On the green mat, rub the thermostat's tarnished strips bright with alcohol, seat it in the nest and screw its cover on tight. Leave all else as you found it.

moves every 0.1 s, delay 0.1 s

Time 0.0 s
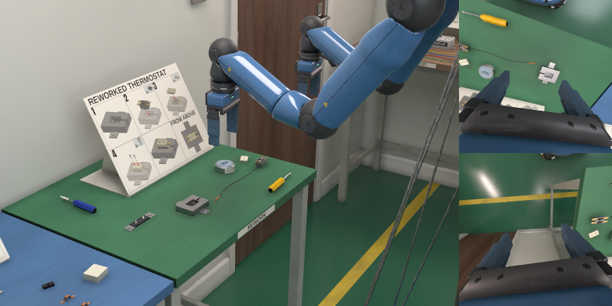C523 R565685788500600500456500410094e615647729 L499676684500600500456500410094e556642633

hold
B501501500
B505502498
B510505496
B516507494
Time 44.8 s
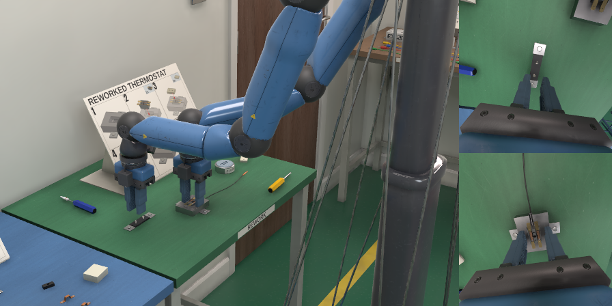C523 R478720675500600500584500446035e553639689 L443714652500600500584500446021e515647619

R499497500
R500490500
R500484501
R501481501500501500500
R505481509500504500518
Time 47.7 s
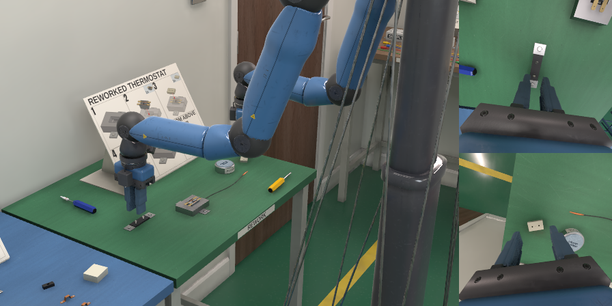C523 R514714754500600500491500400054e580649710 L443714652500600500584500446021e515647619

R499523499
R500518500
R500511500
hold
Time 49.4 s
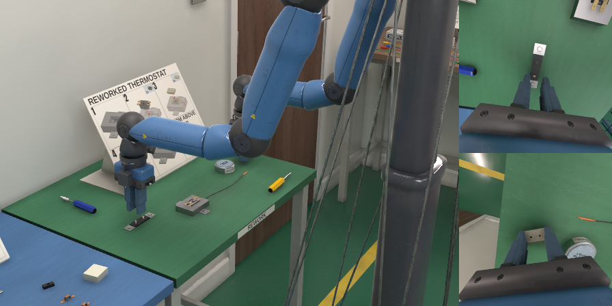C523 R514721754500600500490500400034e580649710 L443714652500600500584500446021e515647619

R492481483500503500500
R486484470499505499500
R481490459499507499500
R477496452500508500500
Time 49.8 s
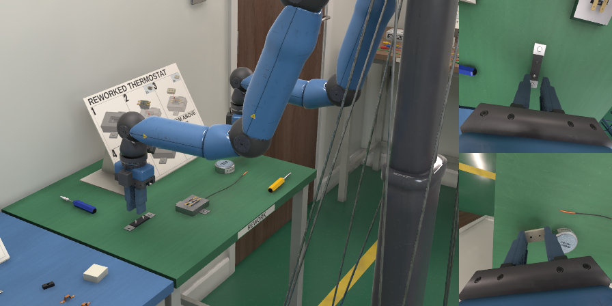C523 R509713745500600500484500401034e580649707 L443714652500600500584500446021e515647619

R476499450500508501500
R476499450499509501500
R476499450499509500500
R476499450500508500500
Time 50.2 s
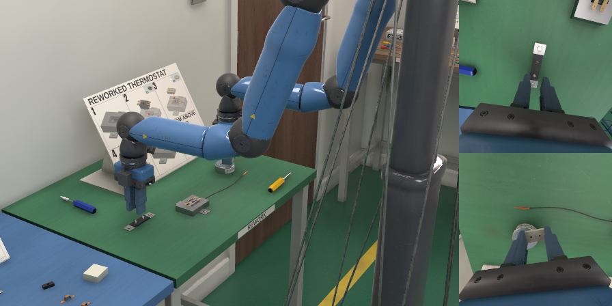C523 R499713722500600500471500404034e576649703 L443714652500600500584500446021e515647619

R477499450500508500500
R476499450499509500500
R476499449499509500500
R476498450499508501500
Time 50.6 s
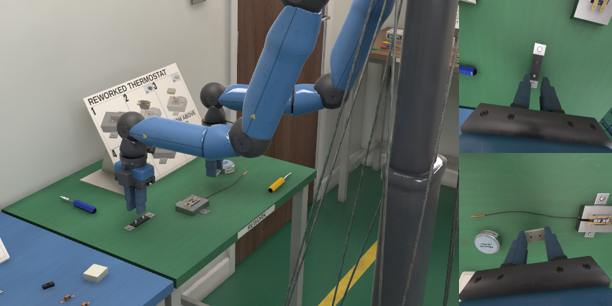C523 R489712700501600500459501409034e567646697 L443714652500600500584500446021e515647619

R476498451499508501500
R478499453500508500500
R483501464500506500500
R489503477499504500500
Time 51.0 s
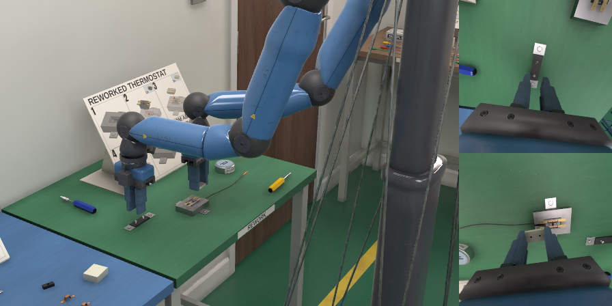C523 R480712679501600500449501414034e557641690 L443714652500600500584500446021e515647619

R495505489499502501500
R499504497
hold
hold
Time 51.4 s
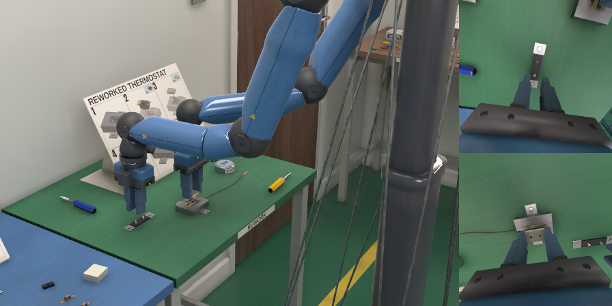C523 R478714674500600500446500416034e555640689 L443714652500600500584500446021e515647619

hold
R500500500
R500501500
R500503500
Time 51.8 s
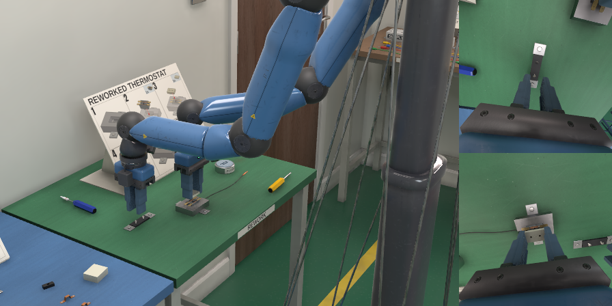C523 R478714675500600500446500416034e555640689 L443714652500600500584500446021e515647619

R500506500
R500508501
R500509501
R500508500
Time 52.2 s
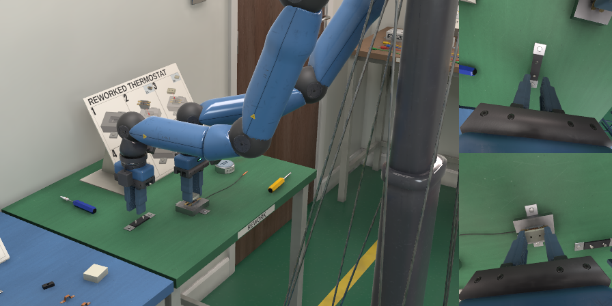C523 R478717675500600500447500416034e554640689 L443714652500600500584500446021e515647619

R499504499
hold
R500501500
hold
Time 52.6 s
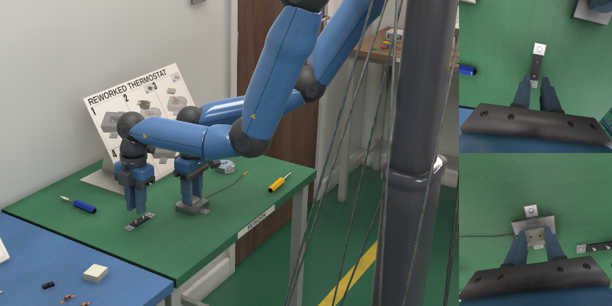C523 R477718675500600500446500416034e554639689 L443714652500600500584500446021e515647619

hold
R500501501
R499500501
R499500500
R499500499
R500501498
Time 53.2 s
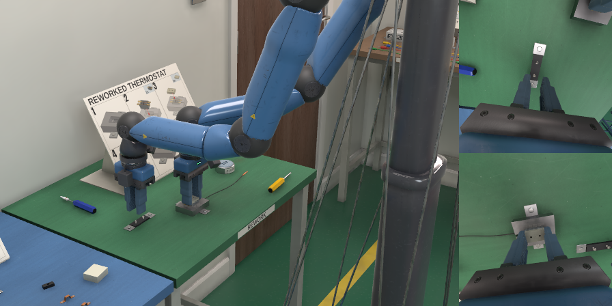C523 R477718675500600500446500416034e553639689 L443714652500600500584500446021e515647619

R501501498
R502501499500500499500
R503501499
R502500501
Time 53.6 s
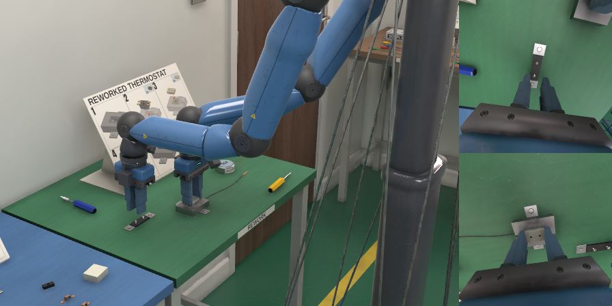C523 R478718675500600500446500416034e553639689 L443714652500600500584500446021e515647619

R502500502500500500500
R501500502
R499500501
hold
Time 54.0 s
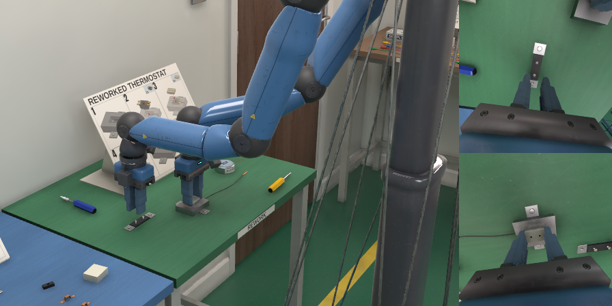C523 R478718675500600500446500416034e554639689 L443714652500600500584500446021e515647618

R498500500
R499501499
R501501499
R501501499
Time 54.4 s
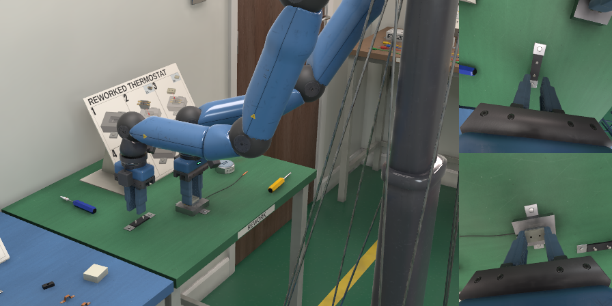C523 R477718675500600500446500416034e553639689 L443714652500600500584500446021e515647619

hold
hold
R501501500500500500512
hold
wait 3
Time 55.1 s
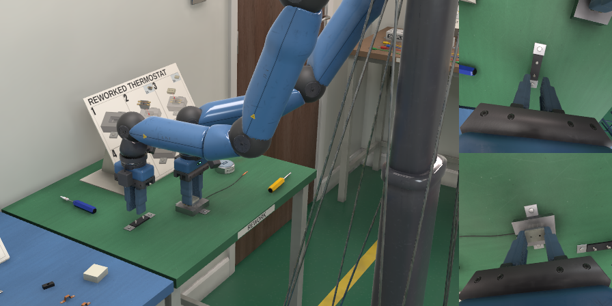C523 R478719675500600500446500416046e554639689 L443714652500600500584500446021e515647619

hold
R500497499 L499500499
R500490499 L498501498
R500484500 L497502496
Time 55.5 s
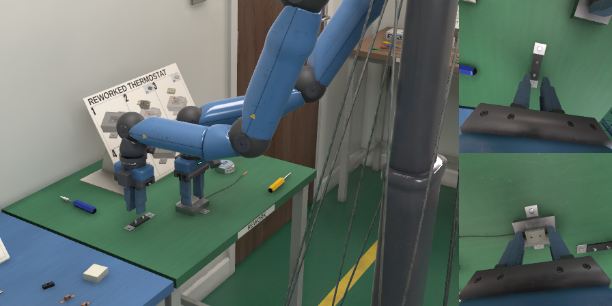C523 R478717675500600500446500416046e554640689 L442714651500600500584500446021e515647618

R501481501500501500500 L496503494
R509482506500506500500 L496504494
R522485512500515500500 L497503496
R534490519500523500500 L499501497
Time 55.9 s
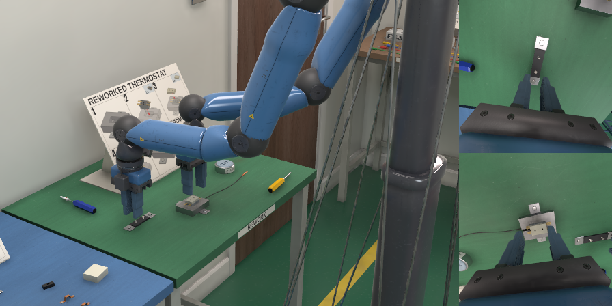C523 R482709677500600500437500422046e561643691 L441716649500600500584500446021e514647618

R542498524500528499500
R546503527500531499500 L501500500
R548504527500533500500
R547504527500533500500
